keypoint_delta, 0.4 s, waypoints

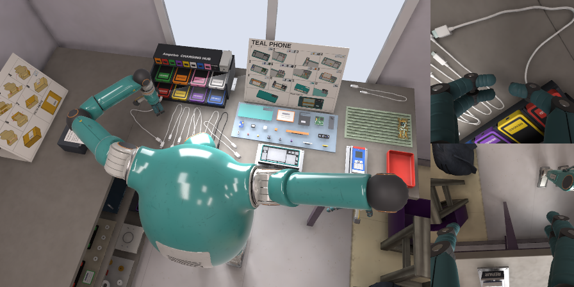R 394 1289 372, -1 100 0, -98 -1 22, 126, tips 0 -75 146, 12 74 147, -12 74 147. L -392 1280 877, 2 100 0, -52 1 85, 17, tips 0 17 129, 12 -16 131, -12 -17 131. Base. Camera 1348, -8 88 47, 100 9 0

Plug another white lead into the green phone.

R500500500i500500500m500500500 L511500471525499502480499491t500501500i500499500m500500500
